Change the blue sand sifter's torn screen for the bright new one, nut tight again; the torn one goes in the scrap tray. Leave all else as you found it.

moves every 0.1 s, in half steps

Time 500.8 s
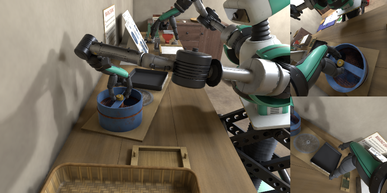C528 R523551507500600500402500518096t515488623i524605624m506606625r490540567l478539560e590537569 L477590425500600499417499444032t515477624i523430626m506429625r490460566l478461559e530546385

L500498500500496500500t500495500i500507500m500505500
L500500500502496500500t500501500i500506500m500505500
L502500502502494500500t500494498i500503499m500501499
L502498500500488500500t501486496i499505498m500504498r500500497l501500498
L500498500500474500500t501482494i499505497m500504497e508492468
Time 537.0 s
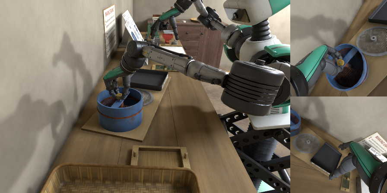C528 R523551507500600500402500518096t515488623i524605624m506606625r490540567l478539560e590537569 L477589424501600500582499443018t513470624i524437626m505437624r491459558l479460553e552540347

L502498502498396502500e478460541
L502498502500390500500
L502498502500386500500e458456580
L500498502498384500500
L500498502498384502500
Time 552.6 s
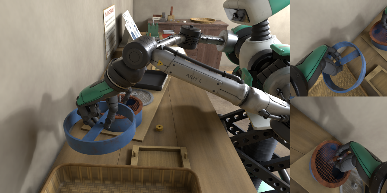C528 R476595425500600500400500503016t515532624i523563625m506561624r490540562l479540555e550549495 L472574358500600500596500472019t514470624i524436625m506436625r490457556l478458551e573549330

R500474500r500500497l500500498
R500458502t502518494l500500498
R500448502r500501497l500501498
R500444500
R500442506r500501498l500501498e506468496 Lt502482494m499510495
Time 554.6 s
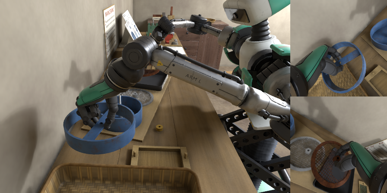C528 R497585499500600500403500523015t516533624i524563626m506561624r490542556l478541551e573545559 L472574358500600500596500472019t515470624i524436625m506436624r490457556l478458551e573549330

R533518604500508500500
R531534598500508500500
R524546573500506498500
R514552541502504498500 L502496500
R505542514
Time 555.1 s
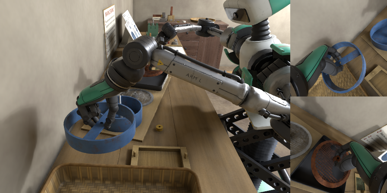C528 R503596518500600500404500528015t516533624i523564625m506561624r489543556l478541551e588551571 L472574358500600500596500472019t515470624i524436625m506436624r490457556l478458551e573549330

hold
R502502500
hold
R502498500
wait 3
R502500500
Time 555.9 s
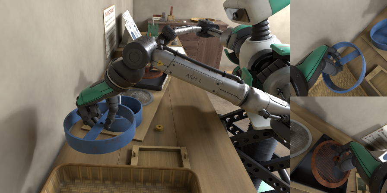C528 R503597518500600500404500529015t516533624i523564625m506561624r489543556l478541551e588552571 L472574358500600500596500472019t515470624i524436625m506436624r490457556l478458551e573549330

hold
hold
hold
R500518502
R498540504
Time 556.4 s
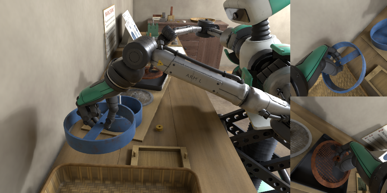C528 R503599518500600500404500528015t516533624i523564625m506561624r489543556l478541551e588553571 L472574358500600500596500472019t515470624i524436625m506436624r490457556l478458551e573549330

R498544504
R500536502e502506502
R502530500
R502526500
R502516500
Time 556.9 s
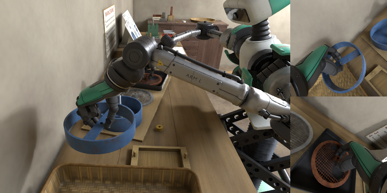C528 R503608519500600500404500528015t516533624i523564625m506561624r489543556l478541551e588555571 L472574358500600500596500472019t515470624i524436625m506436624r490457556l478458551e573549330

hold
Lm500509496
hold
Rt501512496i499492498m500495498
Rt500504499i500497499m500498499
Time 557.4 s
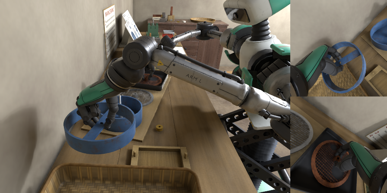C528 R503609519500600500404500529015t516532624i523564625m506561624r489543556l478541551e588556571 L472574358500600500596500472019t515470624i524436625m506436624r490457556l478458551e573549330

R500498500t500499500i500501500m500501500
R500496500t500499500
R502492500t500499500i500502500m500502500
R502484500t500498500i500503500m500503500
R500470500t500494500i500506500m500507500r500499501l500499501
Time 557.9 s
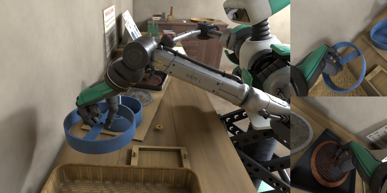C528 R503608519500600500404500528020t515530624i524566625m506564624r489543556l478541551e588555571 L472574358500600500596500472019t515470624i524436625m506436624r490457556l478458551e573549330

R498450490t500491500i500507500m500508500r500499504l500499504
R493436474i500505500m500507501l500499503
R485452443r500499507l501499506e453478472
R478478417e434480457
R475494403r500499505l501499504e427486446
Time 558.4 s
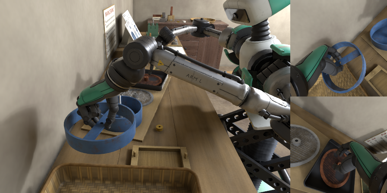C528 R499597505500600500404500528037t515521624i524573625m506572625r490541564l478539558e579551566 L472574358500600500596500472019t515470624i524436625m506436624r490457556l478458551e573549330

R473496401e427488438
R475496401e431490433
R475496401e437494431
R475496403e442494425
R476498409e450498425
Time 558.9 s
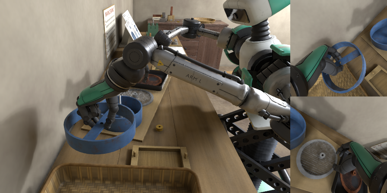C528 R493597481501600500404501529037t515521624i524573625m506572625r490540566l479539559e562548547 L472574358500600500596500472019t515470624i524436625m506436624r490457556l478458551e573549330

R480496427e463498438
R487496447e476498455
R495500474
hold
hold
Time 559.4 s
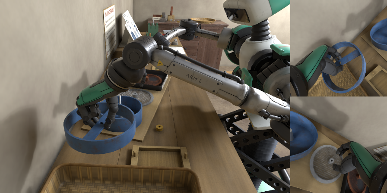C528 R489596469500600500404500529037t515521624i524573625m506572625r490540566l479539559e556548537 L472574358500600500596500472019t515470624i524436625m506436624r490457556l478458551e573549330

hold
hold
R500522502
R498544502
R498550502
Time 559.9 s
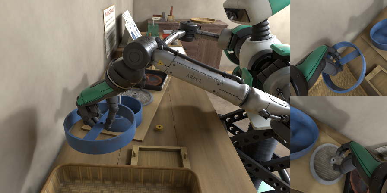C528 R489601469501600500404500529037t515521624i524573625m506572625r490540566l479539559e556550537 L472574358500600500596500472019t515470624i524436625m506436624r490457556l478458551e573549330

R498542502
R500538502
R502532500e500510500
R502520500e500502500
hold
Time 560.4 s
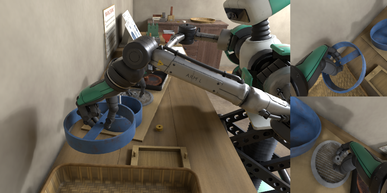C528 R489610470500600500404500529037t515521624i524573625m506572625r490540566l479539559e555554537 L472574358500600500596500472019t515470624i524436625m506436624r490457556l478458551e573549330

hold
hold
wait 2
Rt500505500i500496500m500494500
Rt500510500i500490500m500489500
Rt500511500i500489500m500489500
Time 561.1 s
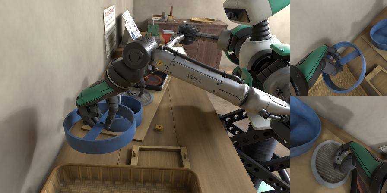C528 R489610470500600500404500528024t515527624i524567625m506565625r490540566l479539559e555554537 L472574358500600500596500472019t515470624i524436625m506436624r490457556l478458551e573549330

Rt500508500i500494500m500495500
Rt499500500i500496500m500497500
Rt500505498i499498499m500496498
Rt501512496i499495498m500493497r500500497l500501498
Rt502519493i499493497m499491495l501500497
R500494500t502518494i499493498m499491496l501501497
R500488500t502518494i499492498r500500497l501501498 Lm500508497
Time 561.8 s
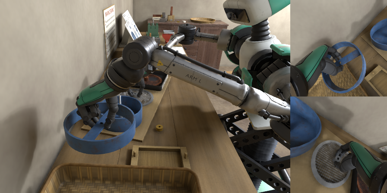C528 R489610470500600500404500528016t516531623i524562625m506561625r490540563l479539557e555554537 L472574358500600500596500472019t515470624i524436625m506436624r490457556l478458551e573549330

R502472500t501517495l501501498
R502448500t500511497i499494498m500494498r500500497l500500498
R500420500r500501497l500500498
R500400498t500513496i499493497m500493497l500500498e504456496
R497398482500498500500t501515496i499492498m500492497r500501497l500501498e499450480
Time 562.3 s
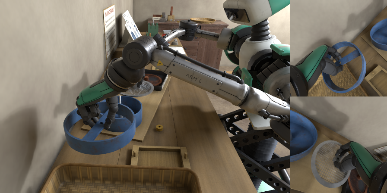C528 R488595469500600500404500529016t516531624i524563625m506561625r490541559l479540554e556548537 L472574358500600500596500472019t515470624i524436625m506436625r490457556l478458551e573549330

R490406457500492500500t501517494i499491497m500491496l500501498
R481426431500488500500r500501498
R474452411500484500500t501518494i498490497m500490496l500501499
R471470400500482500500r500501499l500501499
R469476396500482502500e487490405
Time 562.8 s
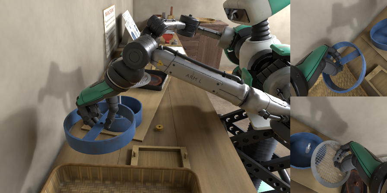C528 R484578453501600500402501519015t516531624i524562625m506561625r490542557l478542551e551541519 L472574358500600500596500472019t515470624i524436625m506436625r490457556l478458551e573549330

R469478396500482502500e493490398
R471480398500484502500e501494394
R476486413498486502500
R483498437498490504500
R490506465498494504500
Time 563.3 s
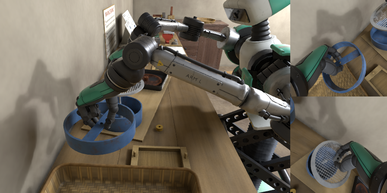C528 R476574427501600500400501504015t516531624i523562625m506561625r490542556l478542551e552540494 L472574358500600500596500472019t515470624i524436625m506436625r490457556l478458551e573549330

hold
hold
hold
hold
R502510500500500502500
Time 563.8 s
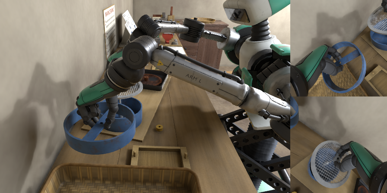C528 R476575425500600500400500503015t516531624i523562625m506561625r490542556l478542551e552541492 L472574358500600500596500472019t515470624i524436625m506436625r490457556l478458551e573549330

R504524502t500517494r500501500
R504528502498500502500
R504524502498500502500
R504518502
R502516500
